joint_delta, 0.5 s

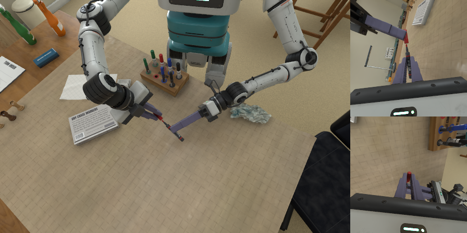R joints 93 14 -86 48 113 -96 -16, 554 -62 1001, -24 33 -91, -74 55 39, 13. L joints 43 41 -60 104 52 -17 -58, 579 10 966, 61 -76 -24, -49 -13 -86, 12. Torso joints 369. Camera 815 112 1598, -41 -16 -90, -23 97 -7

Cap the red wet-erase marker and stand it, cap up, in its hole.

R498468498453494495485487 L484486522515465473519488
